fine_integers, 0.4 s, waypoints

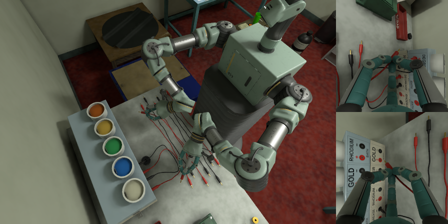R 513 -152 920, 59 -51 -62, -46 43 -78, 2, tips 0 -8 145, 9 3 146, -8 4 146. L 515 204 943, 65 48 -60, 45 39 80, 4, tips 0 10 147, 9 -5 146, -9 -5 146. Base. Camera 678 296 1788, -26 -40 -88, -86 51 2
51345,-15171,91989,-10270,23233,-11051,195,0,-785,14524,922,334,14618,-832,409,14606,51485,20413,94263,10657,22408,11026,388,0,992,14692,875,-458,14627,-888,-465,14628,0,0,0

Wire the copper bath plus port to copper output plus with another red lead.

51669,-11245,93402,-13777,19957,-9786,0,0,-679,14474,352,248,14388,-401,257,14375,52310,14476,98114,13942,18896,9814,0,0,916,14651,80,-354,14342,-88,-365,14328,7,0,-1
